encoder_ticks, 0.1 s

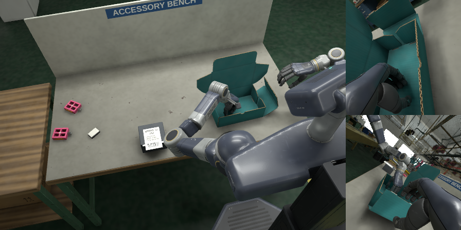R joints 55 57 -56 66 115 -96 -79, 494 -227 152, 4 53 -85, 5 85 53, 50, tips 15 14 124, 21 79 125, 4 79 125, -12 80 122, -27 82 109. L joints 30 57 -78 83 63 -68 -15, 502 44 19, -7 13 -99, -47 87 15, 24, tips 15 -27 124, 21 -66 125, 5 -67 125, -12 -67 121, -28 -69 109. Torso joints 544. Base. Camera -312 444 1172, 60 -8 -79, -22 -97 -6
2675,2698,1415,2795,3351,960,1144,50,15,14,124,21,79,125,4,79,125,-12,80,122,-27,82,109,2390,2700,1160,2987,2765,1271,1875,24,15,-27,124,21,-66,125,5,-67,125,-12,-67,121,-28,-69,109,544,0,0,2048

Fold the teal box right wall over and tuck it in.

2669,2656,1429,2683,3386,918,1034,50,15,14,124,21,79,125,4,80,125,-12,80,122,-27,83,109,2382,2694,1147,2969,2754,1273,1875,37,15,-27,124,21,-91,126,5,-67,125,-12,-67,121,-28,-69,109,543,0,0,2048
